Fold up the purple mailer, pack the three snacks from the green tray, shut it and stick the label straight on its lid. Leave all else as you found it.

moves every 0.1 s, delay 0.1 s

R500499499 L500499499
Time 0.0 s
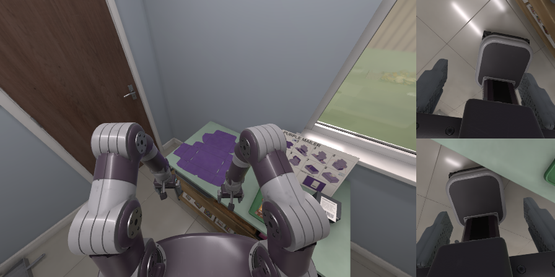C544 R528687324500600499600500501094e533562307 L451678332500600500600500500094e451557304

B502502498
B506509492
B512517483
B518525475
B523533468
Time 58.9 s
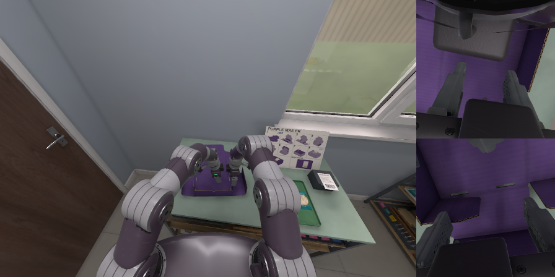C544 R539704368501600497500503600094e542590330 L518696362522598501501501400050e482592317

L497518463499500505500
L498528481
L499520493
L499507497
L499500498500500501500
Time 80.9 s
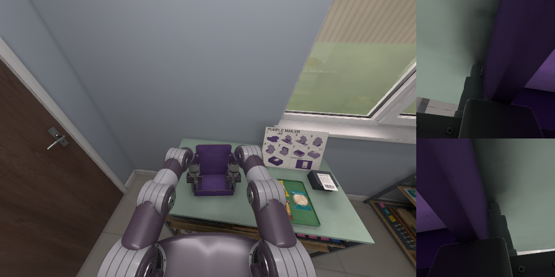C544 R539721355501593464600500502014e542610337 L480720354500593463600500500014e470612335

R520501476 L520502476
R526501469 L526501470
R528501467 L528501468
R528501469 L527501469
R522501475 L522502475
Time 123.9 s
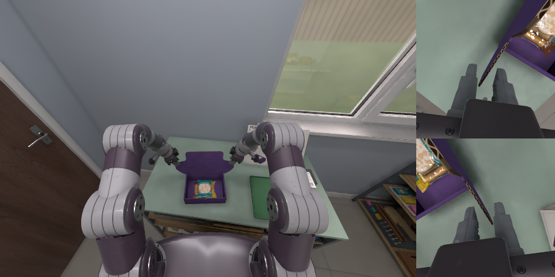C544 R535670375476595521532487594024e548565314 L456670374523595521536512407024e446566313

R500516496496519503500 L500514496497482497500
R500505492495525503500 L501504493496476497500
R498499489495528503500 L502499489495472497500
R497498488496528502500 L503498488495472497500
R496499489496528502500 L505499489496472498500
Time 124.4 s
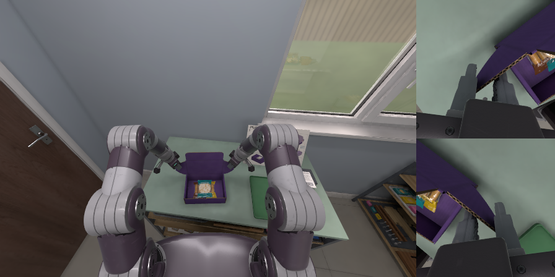C544 R535677373480595522566497575025e547568316 L456677372519595523568504427024e447568315

R494499489495528503500 L507499489496472498500
R492500489495528503500 L508499489496472497500
R491499489496528504500 L509499490496472496500
R490499490496528504500 L510499490496472495500
R490499491497527504500 L511499492497473495500
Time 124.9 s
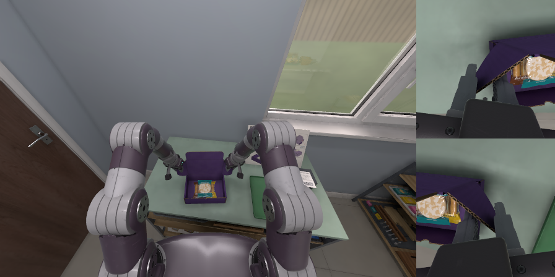C544 R532677367488596524597506525025e542564314 L459677366511597524597495478024e452564313

R494499495498517503500 L507499495499483497500
R498499498
R499500499500501500500
hold
L501499499
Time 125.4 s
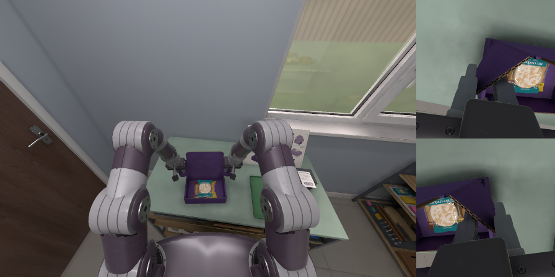C544 R529677365490597524600509504024e540563314 L461677364509597524600491498024e454563313

hold
R500499499 L500499499
R500499499500502500500 L501499499500498500500
R495500497500513501500 L506499498500486499500
R489500495499526503500 L512499496499473497500
R486500494499533504500 L515498495499467496500
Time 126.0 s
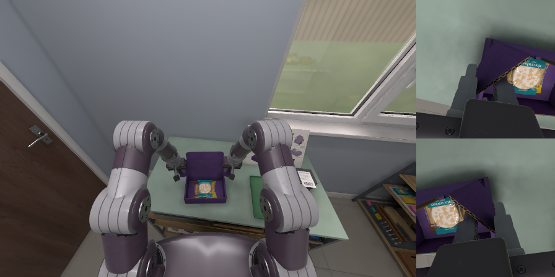C544 R529677365492597524600509496024e539563313 L462677364507597524599491507024e455563313

R486500495500533503500 L515498496500467497500
R487500497500531501500 L514499498500469499500
R491500498500521500500 L510499499500478499500
R496499499501509500500
hold
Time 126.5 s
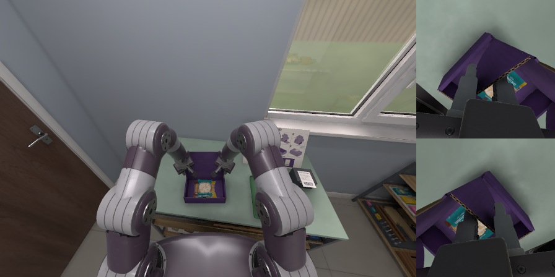C544 R522677363501597525584512448024e531563312 L469677363498597525583488555024e463562312

hold
hold
hold
L500499498
L501498497
L501498497
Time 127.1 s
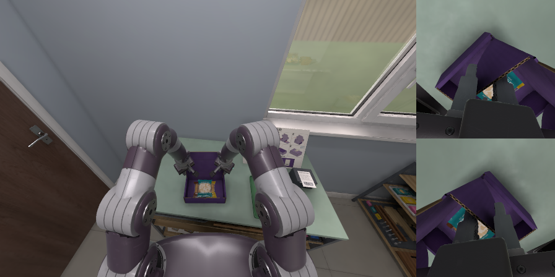C544 R522677363502597525582513444024e531563312 L469677362497597525580487558024e463562312

hold
R500500499
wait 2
R505499499500489500506 L496499500501511501506
R510498499501477500500 L491498501501523501500
R512498499502473499500 L489497501501528501500
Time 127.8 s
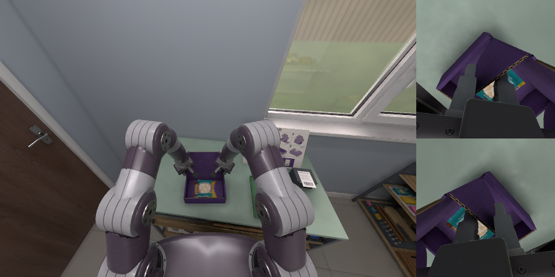C544 R523677363501597525586513450030e532563312 L469677362499597526584487552030e463562312

R511497499502473498500 L489497501501528502500
R510496500502472497500 L490497502502529503500
R508496503502470495500 L491496502502531504500
R508495503502469494500 L492495503502532506500
R509493503502469494500 L491494504503532507500
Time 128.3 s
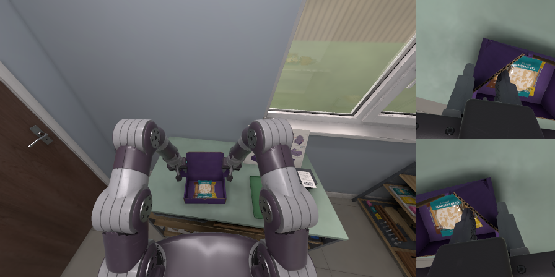C544 R528676364491596527600509501030e539561312 L463675364509596526600491501030e455561312

R507485502502473495500 L493485502503527506500
R505468500502483496500 L495468500502518503500
R502454501501497498500 L497465490498504500500
R500448503499514499500 L499483472493486495500
R496446506497524499500 L501504461489476491500
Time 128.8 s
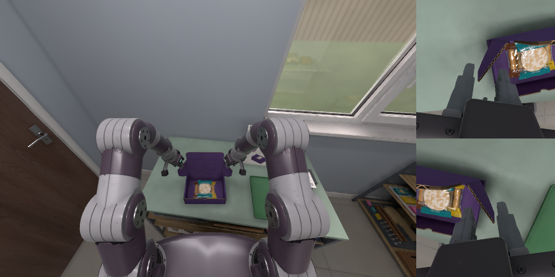C544 R531663365489596526593501537030e542555305 L460664364512596525593498463030e452555305

R487450509496526500500 L502519461488476488500
R474461510497521502500 L503529469489482488500
R457478510497511504500 L504537481493490489500
R447492510497504506500 L505542490496497489500
R443498510498501507500 L505544494498500490500
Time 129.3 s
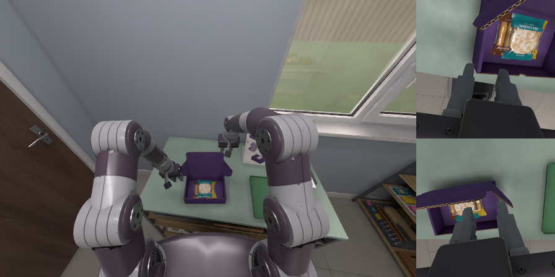C544 R523641370496597524600503502030e537549299 L461673348523597513597478498030e449559307

R449502507499500507500 L506544495499501490500
R465509504500500505500 L506542495499501490500
R481512501500500504500 L505534495499500492500
R493507500500500502500 L503517497
R499501499
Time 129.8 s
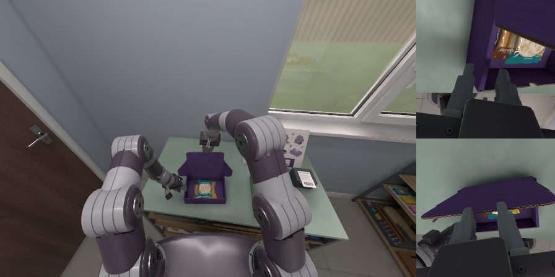C544 R498644374487597521599513500030e529555305 L464699345541591508591458500030e443581317

hold
hold
R501501500500500500470 L501502498500501500470
R501502501500501500500 L502505498
R501503500 L501505498
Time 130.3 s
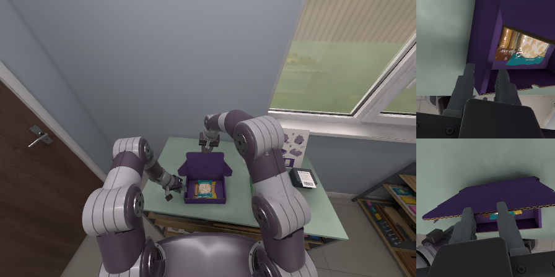C544 R498644374486597521599514500030e528556306 L464700345542590509591458500029e443582318

R501503499 L501503498
R501502498 L501503499
R501502499 L501503499
R501503499 L500503499
R501503499 L500504499
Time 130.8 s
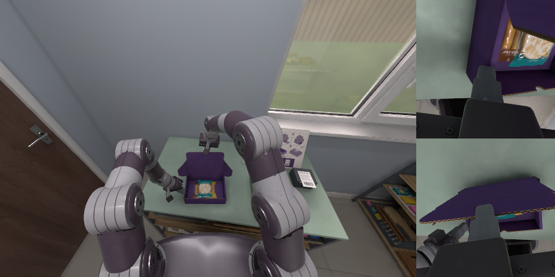C544 R498646375487597521599514499000e528556306 L465702344542590508591458500000e443584318

R501503499
hold
hold
R501503497 L500504499
R501503493 L500505499
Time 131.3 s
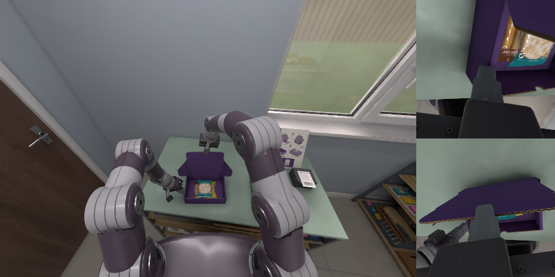C544 R498646375486597521599514499000e528556307 L465703345543590508590457500000e442585319

R501504486498499500500
R501506482496499500500
R501509481494499500500
R500513482494500499500
R500517483494500499500
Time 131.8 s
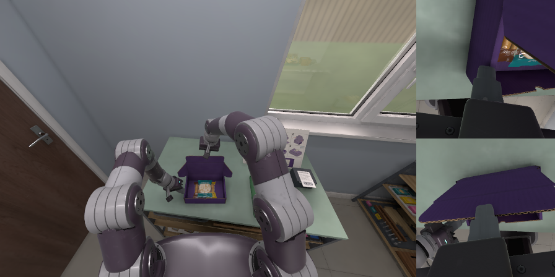C544 R498647368486598517599515499000e528554305 L465703346543590509590457500000e442585320

R500522484494499500500
R500527486495499500500
R500526489
R500522490498500499500
R500521491
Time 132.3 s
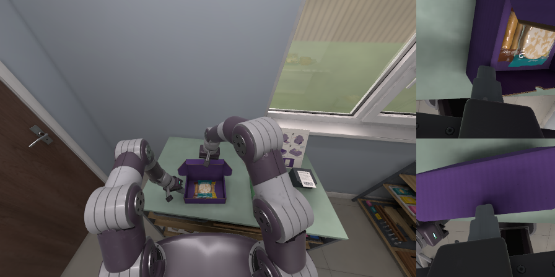C544 R498657360486599510599514499000e527556305 L465702345543590508590457500000e442585319

R500521494500500500500
R500522496
R500522500
R500521504
R500520507
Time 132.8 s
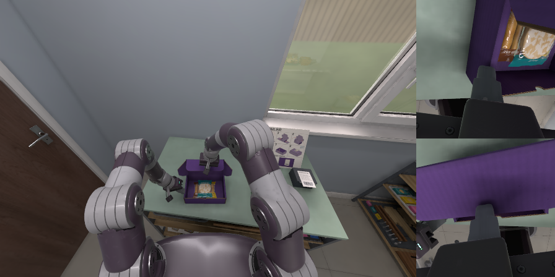C544 R498668358486599509599514499000e525560309 L465703345543590508590457500000e442585319

R500518509
R500510506
hold
hold
R500479495502500500500
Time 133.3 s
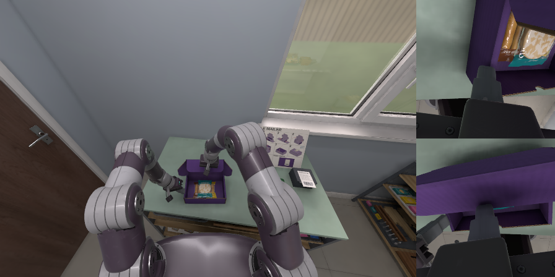C544 R498674361486599509599514499000e524565313 L465703345543590508590457500000e442585319

R500458491503500500500
R501448494505500500500
R505450500506501501500 L500503499
R525467505504501504500 L499494499
R546484508503501506500 L497482500501500501500
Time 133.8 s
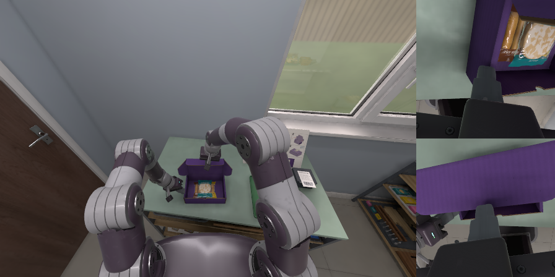C544 R500652360485597517599516500000e528553301 L465702345543590508590457500000e442585319

R557495508503501508500 L488468506502499500500
R560500507503501508500 L478459510503498498500
R561504508503500508500 L471455512504498497500
R555508509504499508500 L470457515505498497500
R539523510505497509500 L476460526505498498500
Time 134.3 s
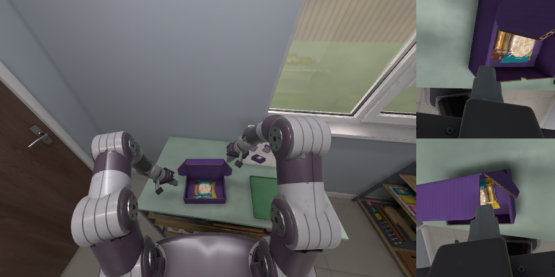C544 R530652364470593523595531500000e546550300 L454683349545588515589455500000e437572312

R521538510506495509500 L487467536506499498500
R509547511507493509500 L503482543510504499500
R502546509507493508500 L515496542514509501500
R500528504505496505500 L513501526511507501500
R500508500
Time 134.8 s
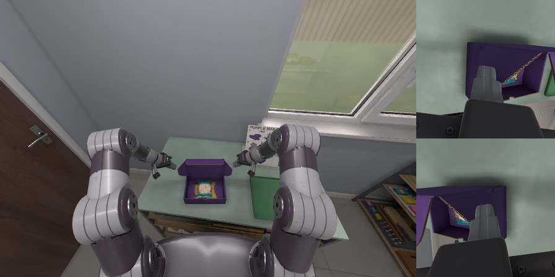C544 R538673369453584527588545514000e558566312 L453673369548584526588454486000e436569311

hold
L499498498
R499500499
hold
R500500500 L501500501
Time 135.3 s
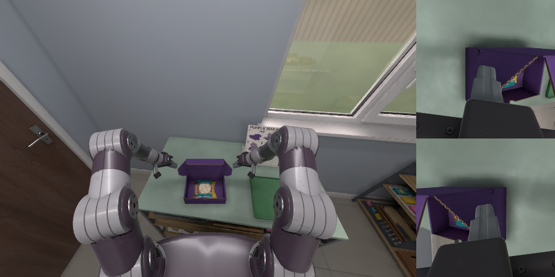C544 R539673370452583528588546515000e559568314 L454672370548583528588455485000e437570313

L500500501
hold
hold
hold
R488500499 L512499499
R476500499e487498505 L524500499e507499500
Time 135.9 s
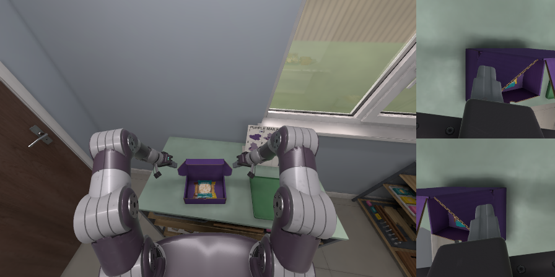C544 R538673370452583528588546515000e559568314 L454673370548583528588455485000e436570313

R474499499 L526500500
R476499499 L523499500
R481500498 L518499499
R487500497 L512499498
R494501493 L507501492
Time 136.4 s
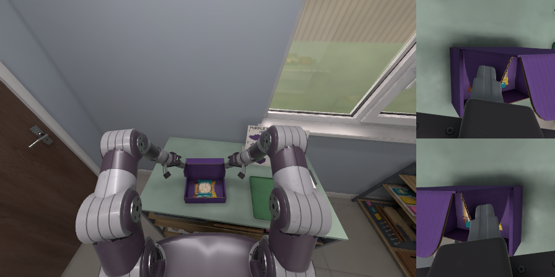C544 R526675369453583528588545514000e551568315 L465674370548584528588455485000e443570313

R498502487 L503502486
R499504483 L502504482
R499505482 L502505482
R499507482 L502507482
R499510481 L501510480
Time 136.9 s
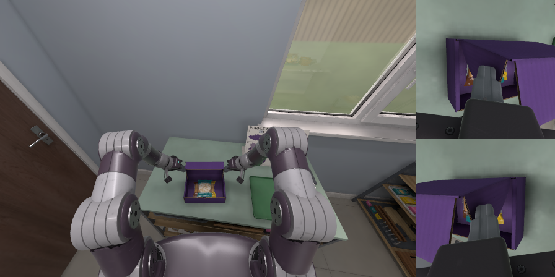C544 R525676363453583529588545514000e551567312 L467675364548583528588455485000e444569310

R499513479 L501513478
R499515478 L502515477499501500500
R499517478 L502517478
R499518480 L501519479
R499520481 L501521481
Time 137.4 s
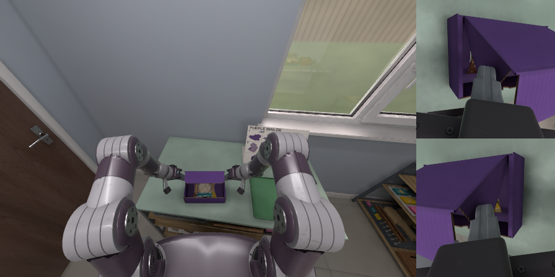C544 R525683353453583529588545514000e551570310 L467682354548583528588455485000e443571307

R499521483 L501522482
R500521485 L501521484
R500521487e502517507 L501521486e497516506
R499521489 L501521488
R500520491 L500520491
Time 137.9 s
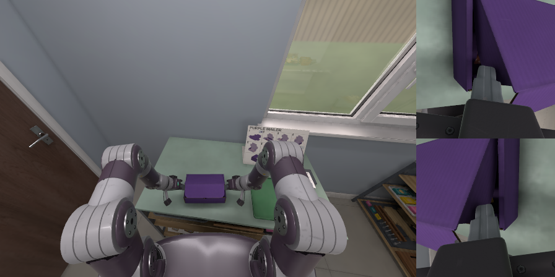C544 R525694344452583528588545514000e551579311 L467693345548583528588455485000e442579308

R504511494 L496511494
R509500498 L491500498
R511495500 L489495499
R511492500500499499500 L490496500499500500500
R508475499501494495500 L496501502493499501500
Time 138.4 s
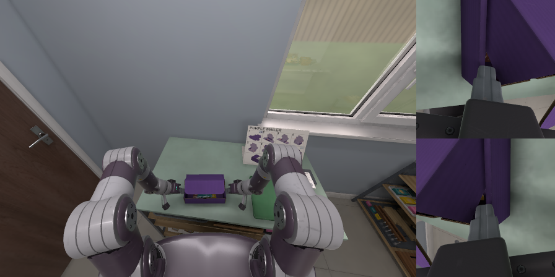C544 R527699342452583528588545514000e554582311 L464698343548583527588455485000e440583308

R506456499502489490500 L502507504487497503500
R505448498502487487500 L504510504485497504500
R503448498502486486500 L504509503486497504500
R493453499502481486500 L503506502491498503500
R482461501502475486500 L501504500497499501500
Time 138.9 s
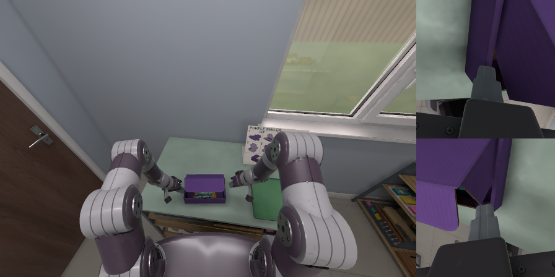C544 R531677342463590523590529532000e551561301 L464701345543590511590457498000e442583318

R468476503502470487500 L500503499
R457490505502468488500 L500503499
R452496506502467490500 L500504499
R452498506502467491500 L500504499
R452498506503466491500 L500504499
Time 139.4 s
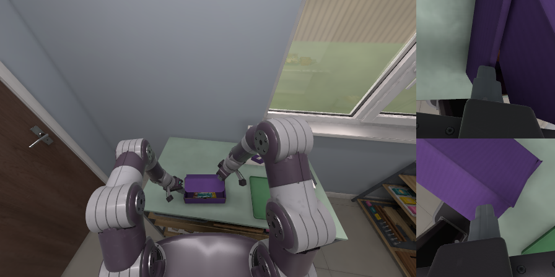C544 R514666344476597511564507577000e537552301 L465703345542590508591458500000e443585320

R452498507503466490500 L500505499
R451498508502466490500 L500505499
R455498507502469491500
R472499504502481495500
hold
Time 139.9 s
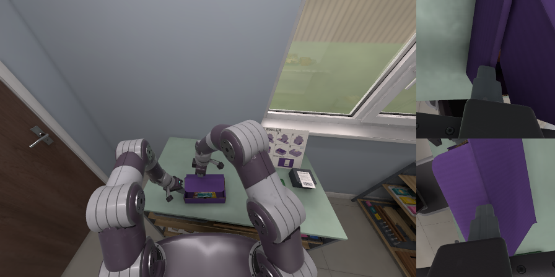C544 R488665349491600504506497600000e519559305 L464704346543590508590457500000e442586320

hold
R501499500500500501500
R500499500
hold
R500499499500500500540
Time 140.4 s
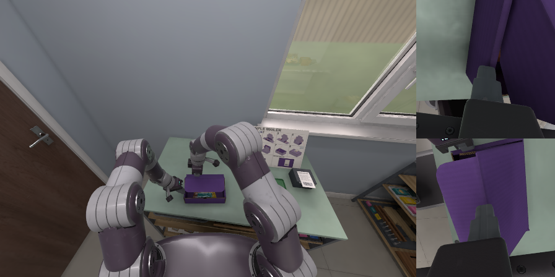C544 R485665349491600504501496600000e517560305 L464704346543590508590457500000e442586320

R501499499500500500540
R501499499500500500540
R500499500500500500540
R500500500500500500540
R500500499500500500515
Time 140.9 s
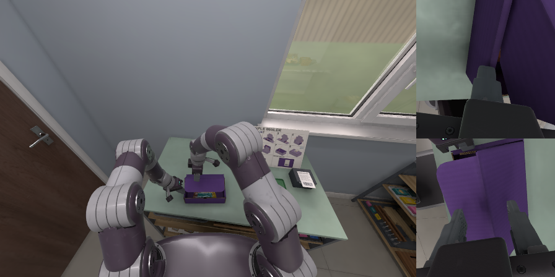C544 R485665349491600504501496600069e517559305 L464704346543590508590457500000e442586320

R500502498
R500514496
R500525494
R500527494
R500524495
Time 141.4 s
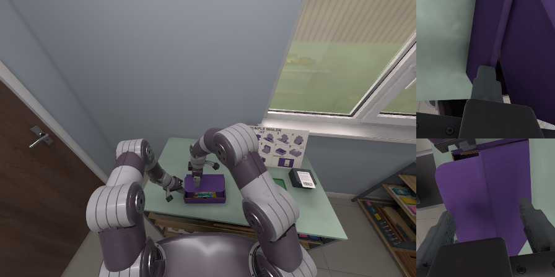C544 R485671348492600504501496600084e516562307 L464704346543590508590457500000e442586320

R500520498
R501518498
R500516499
R500517500
R500517501501500501500
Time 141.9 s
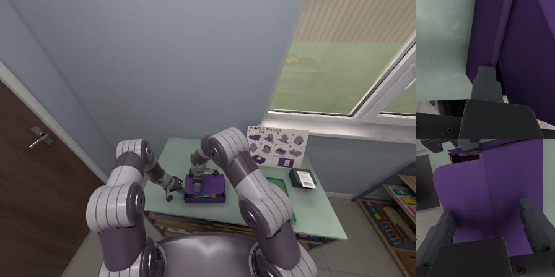C544 R485682347492600503501497600084e513569311 L464704346543590508590457500000e442586320

R500517501503500501500
R500516503504500500500
R500516504505500500500
R501516507505500500500
R501515507504501500500
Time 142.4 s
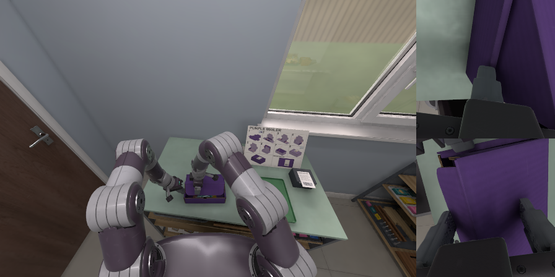C544 R485691348491599507501493600085e510575314 L464704346543590508590457500000e442586320

R500514501500501500500
R500511496497500500500
R500508495
hold
hold
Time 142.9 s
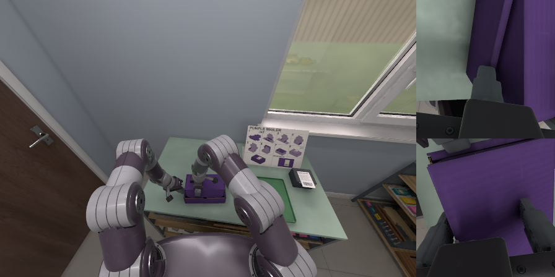C544 R485698349492599510501490600085e509579315 L464704346543590509590457500000e442586320

R500502499
R500505499495499500500
R499509499491499501500
R498513497492499501500
R499514494
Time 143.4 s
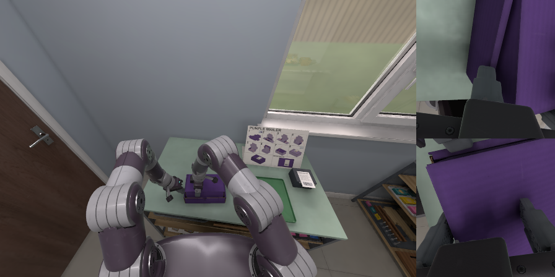C544 R485699349492600505501495600085e509581317 L464704346543590509590457500000e442586321

R499513494496500500500
R499510495
R499508496
R499508497
R499508497
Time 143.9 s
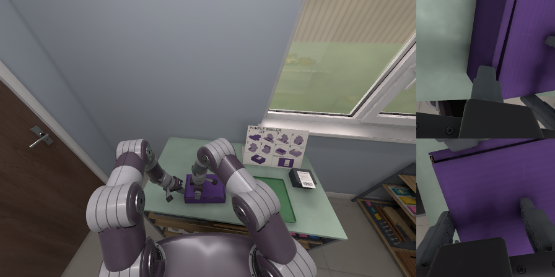C544 R485703347492600503500497600087e508585318 L464704346543590509590457500000e442586320

R500508497
hold
hold
hold
hold
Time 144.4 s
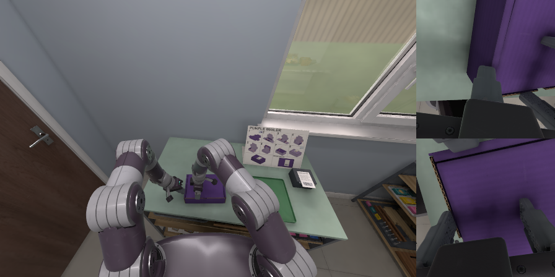C544 R485704347492600500500500600085e508586319 L464704346543590508590457500000e442586320

R501475498503500503500
R507446499506501505500
R527444502508504503500
R549462503507505500500
R563480505509504498500
